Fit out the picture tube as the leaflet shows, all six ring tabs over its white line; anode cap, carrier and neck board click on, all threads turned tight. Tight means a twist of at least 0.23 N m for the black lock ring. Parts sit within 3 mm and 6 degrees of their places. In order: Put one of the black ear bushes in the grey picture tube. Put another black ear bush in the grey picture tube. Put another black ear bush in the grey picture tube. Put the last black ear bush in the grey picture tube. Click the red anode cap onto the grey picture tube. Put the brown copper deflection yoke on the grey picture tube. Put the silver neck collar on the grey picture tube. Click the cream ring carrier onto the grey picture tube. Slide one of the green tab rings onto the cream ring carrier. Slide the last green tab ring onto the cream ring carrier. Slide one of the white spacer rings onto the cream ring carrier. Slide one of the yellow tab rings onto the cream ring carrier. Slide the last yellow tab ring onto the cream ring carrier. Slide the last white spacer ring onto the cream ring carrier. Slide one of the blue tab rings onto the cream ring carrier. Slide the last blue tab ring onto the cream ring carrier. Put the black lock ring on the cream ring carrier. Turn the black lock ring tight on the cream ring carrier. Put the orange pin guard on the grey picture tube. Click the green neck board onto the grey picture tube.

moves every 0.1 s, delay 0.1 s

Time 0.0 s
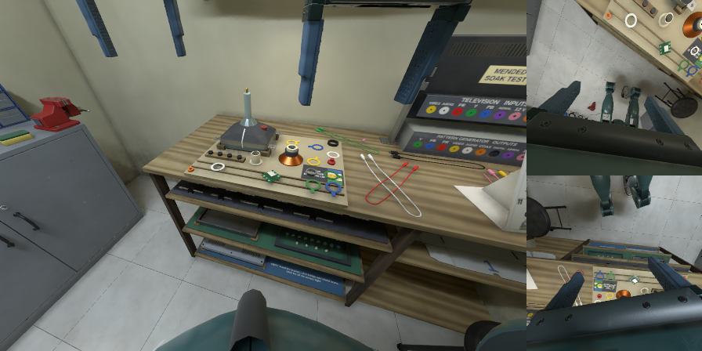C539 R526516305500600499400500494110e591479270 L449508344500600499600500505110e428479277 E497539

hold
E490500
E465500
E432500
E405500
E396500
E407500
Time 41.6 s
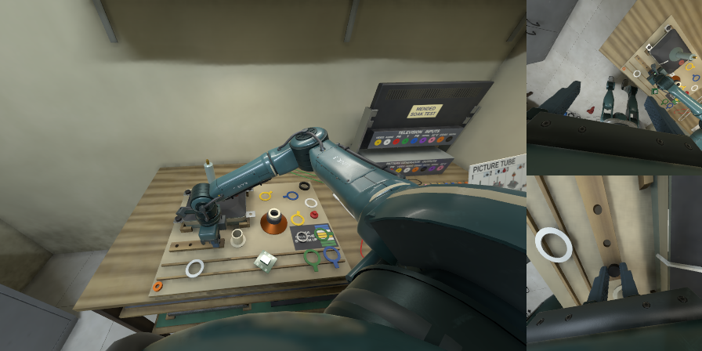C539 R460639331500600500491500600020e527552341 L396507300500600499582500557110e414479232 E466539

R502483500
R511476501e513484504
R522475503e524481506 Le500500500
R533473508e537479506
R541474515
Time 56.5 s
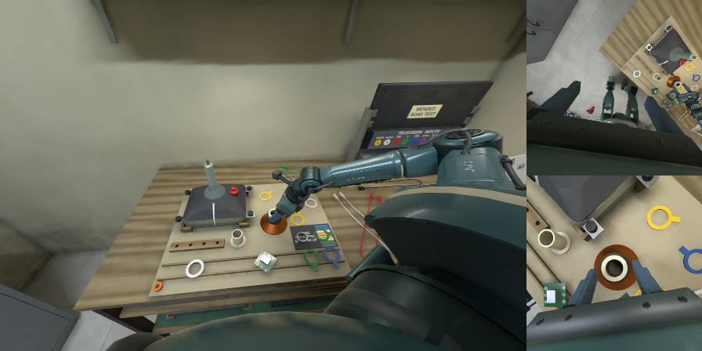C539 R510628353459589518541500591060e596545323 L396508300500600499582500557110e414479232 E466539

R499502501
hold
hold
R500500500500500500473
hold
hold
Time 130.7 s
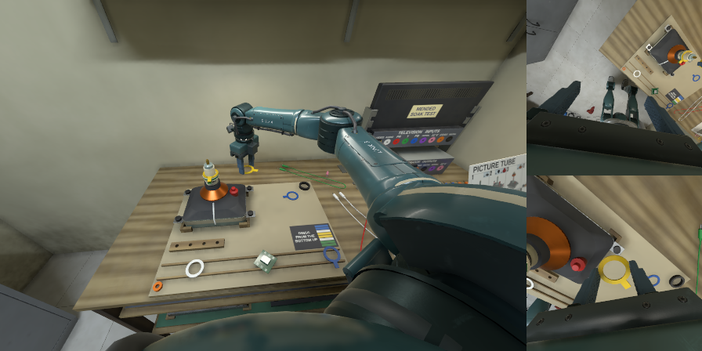C539 R482603389500600501558499581050e541541343 L396507300500600499582500557110e414479232 E466539

R484478496500519501500
R484478495500519501500
R484479493500519500500
R483479493500519500500e485487498
R482480492500519500500e485487497
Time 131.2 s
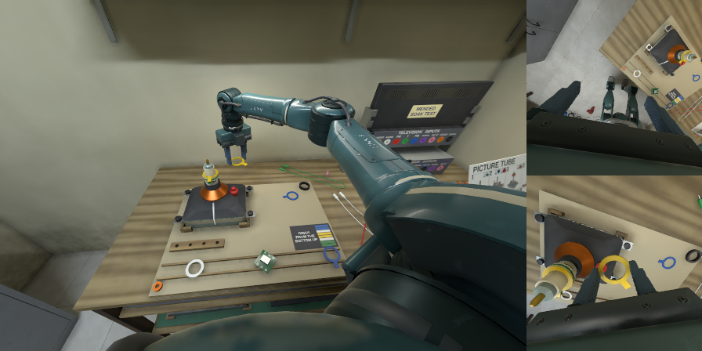C539 R473592387500600501582500557050e535536343 L396507300500600499582500557110e414479232 E466539

R483480491499519500500
R483482490499519500500
R482482489500519501500
R481485487500519500500
R481486486500519500500
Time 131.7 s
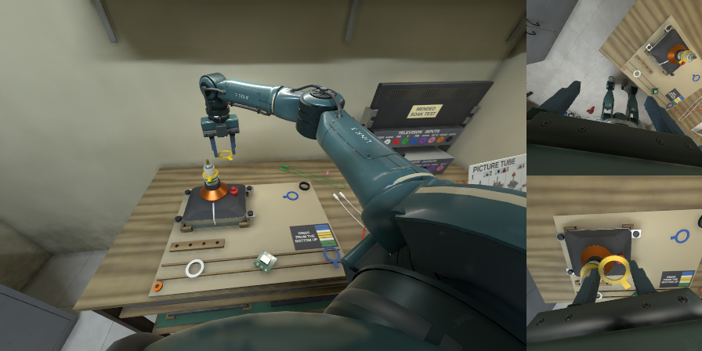C539 R464582382500600500597500526050e527531341 L396507300500600499582500557110e414479232 E466539

R480490484500519500500
R481495483500519500500
R484504483500518500500
R488511486500517501500
R492516491500515501500
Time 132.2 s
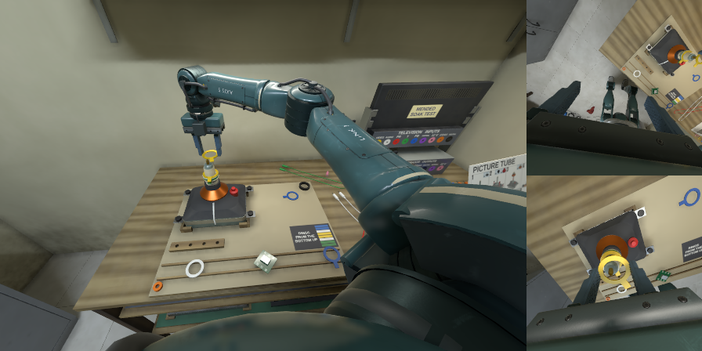C539 R455578374500600500600500492050e521529339 L396507300500600499582500557110e414479232 E466539

R497515496500512500500
R499509498500507500500
hold
R500501500
hold
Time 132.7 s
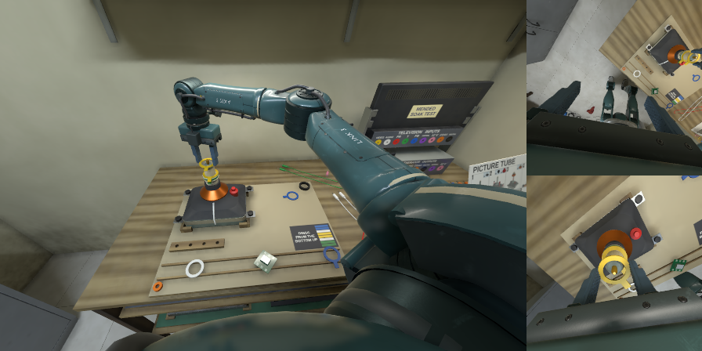C539 R452584371500600501597500474050e521531339 L396507300500600499582500557110e414479232 E466539

hold
hold
R501502501
R501506502
R501513502
R500519501
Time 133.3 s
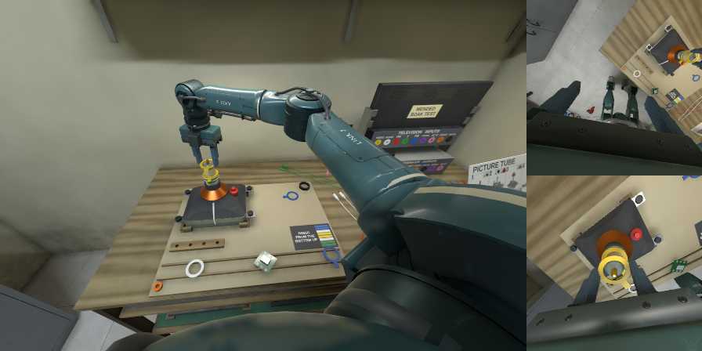C539 R453586371500600500597500475050e521532339 L396507300500600499582500557110e414479232 E466539

R500521501
R500520500
R500514500
R500507500
R500502500
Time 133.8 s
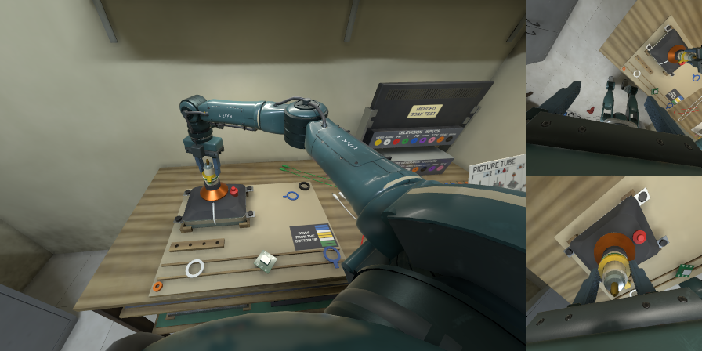C539 R453595371500600500597500474050e521536340 L396507300500600499582500557110e414479232 E466539

hold
hold
R500500500500500500512
hold
hold
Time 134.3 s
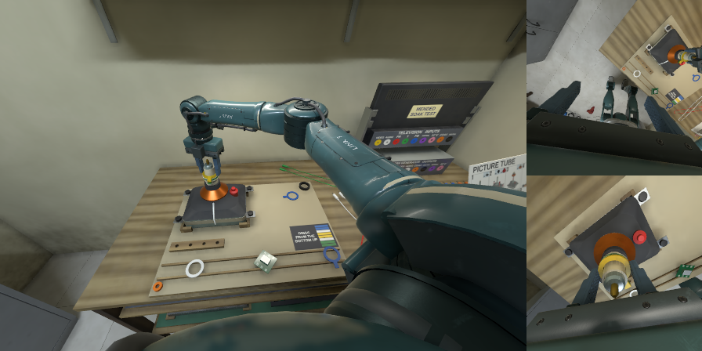C539 R453595371500600500597500474056e521536340 L396507300500600499582500557110e414479232 E466539

hold
R500497499
R500492498
R499490491500499500500
R498493480500497500500
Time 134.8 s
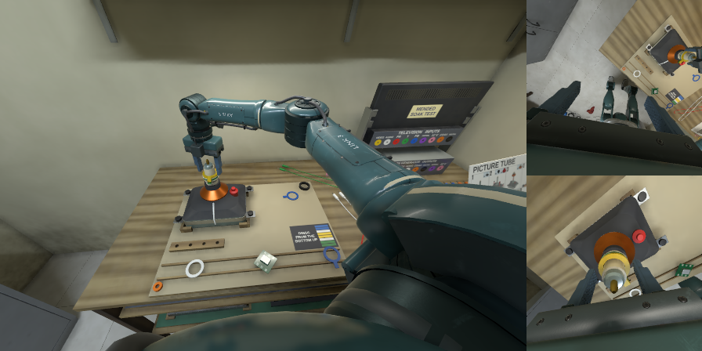C539 R453593371500600501597500474062e521536340 L396507300500600499582500557110e414479232 E466539

R496501468500495500500
R495509458500494500500
R495517453500493500500
R495522452500493500500
R495526453499493499504
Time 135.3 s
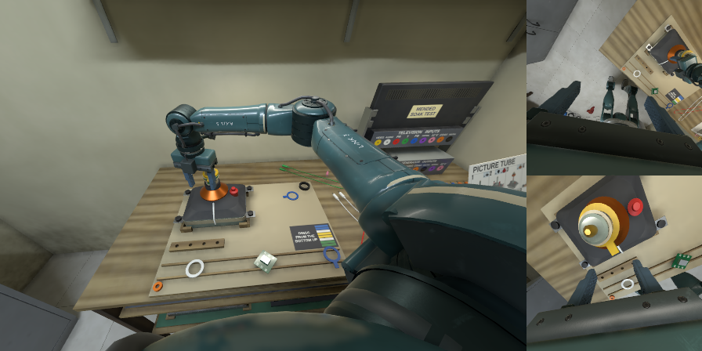C539 R451597351500600501599501484062e525536341 L396507300500600499582500557110e414479232 E466539

R494529454499493499500e492508498
R494531456500493500500
R495533457500493500500
R495535459499493500500
R495538461499493500500
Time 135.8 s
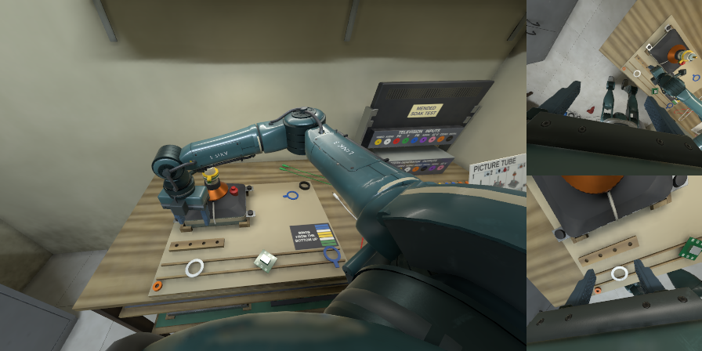C539 R448612328500600501600500497066e521540340 L396507300500600499582500557110e414479233 E466539

R496539464500493500500
R497538468500493500500
R497532475500494500500
R498525484500496500500
R499515492
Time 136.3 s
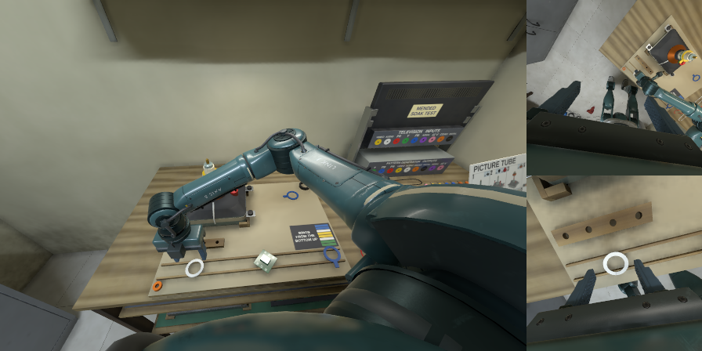C539 R447630311501600500600499509066e514551337 L396507300500600499582500557110e414479233 E466539

hold
R500501500
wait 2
R501505500500499501500
R502511499
R503515499
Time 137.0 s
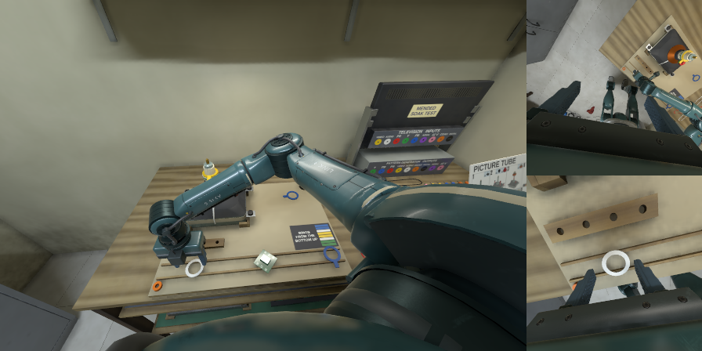C539 R447633310500600500600500510066e513553336 L396507300500600499582500557110e414479233 E466539

R501515499
R500510500
R500506500
hold
hold
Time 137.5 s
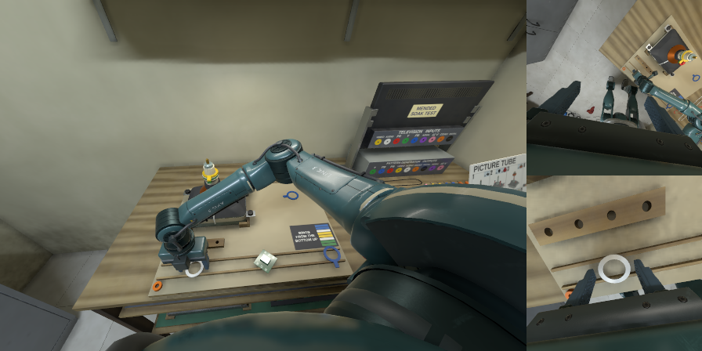C539 R447639310500600500599500510066e513557335 L396507300500600499582500557110e414479233 E466539

R500500500499500500479
hold
R500500500500500500500
hold
hold
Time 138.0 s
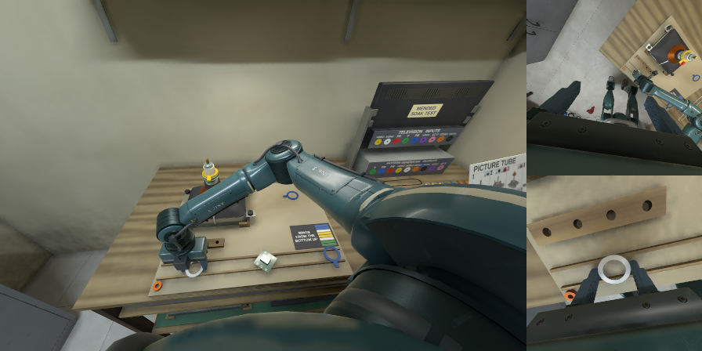C539 R447640310500600499599500510053e513557335 L396507300500600499582500557110e414479232 E466539

hold
R500489502500500500509
R500476505
R501463513
R502456520500500500509
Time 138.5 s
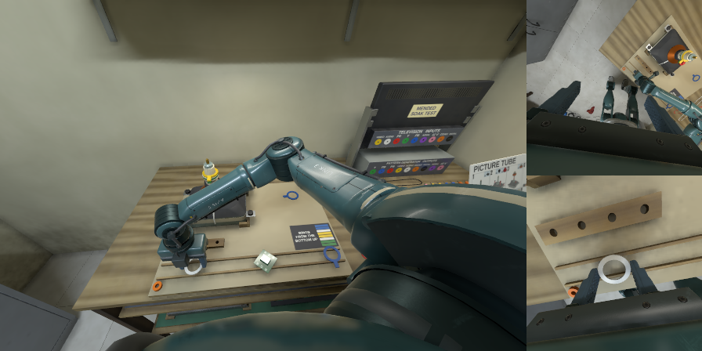C539 R447637310499600500599501510053e514554336 L396507300500600499582500557110e414479232 E466539

R503452526
R503452529
R503453531e513472506
R503454532
R504456534
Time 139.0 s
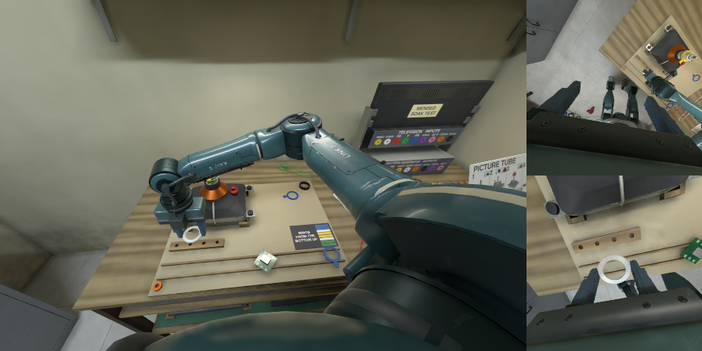C539 R448611324499600500599501510054e521542340 L396507300500600499582500557110e414479232 E466539

R504457536
R504459539
R503460540
R504464542
R504467545500500500500
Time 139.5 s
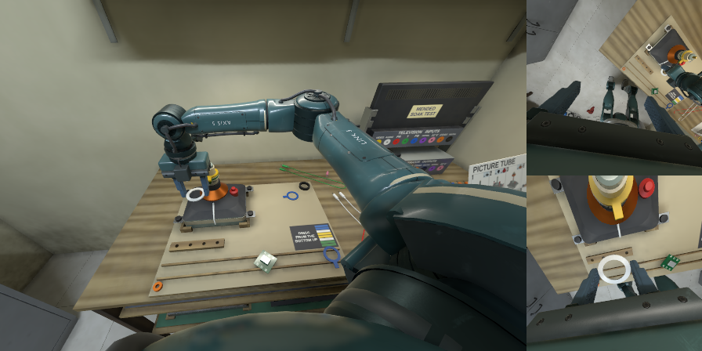C539 R450590343499600500599501510054e526532341 L396507300500600499582500557110e414479232 E466539

R504474546
R504482546
R503495539
R503507529
R501516517
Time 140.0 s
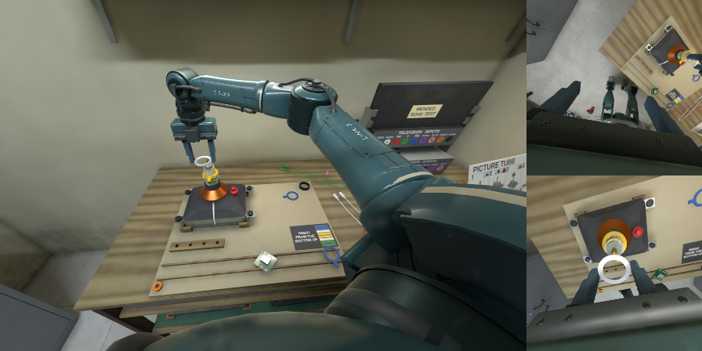C539 R452578366499600499599501510054e522528339 L396507300500600499582500557110e414479232 E466539

R500518509
R500512503
hold
hold
R500500500
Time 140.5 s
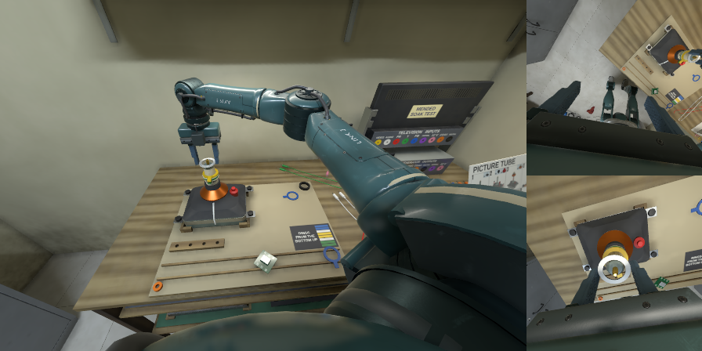C539 R452584371499600500599501511054e521531339 L396507300500600499582500557110e414479232 E466539

hold
R500503500
R501507499
R501512499
R501516500
R500519500
